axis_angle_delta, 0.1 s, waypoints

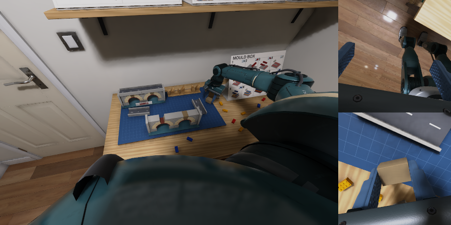R 474 -524 885, 0 0 -100, 93 37 0, 39. L 300 301 1193, 0 0 -100, 0 -100 0, 110. Base. Head -26 50. Camera 98 -34 1408, 57 -28 -77, -44 -90 0

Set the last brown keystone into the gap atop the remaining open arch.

right position: -0.6 5.2 5.7; rotation: 0.01 0.05 -1.00 5.5; gripper: 3.5
left position: 0.0 0.0 0.0
base: 0.0 0.0 0.0
head: 0.0 -0.1
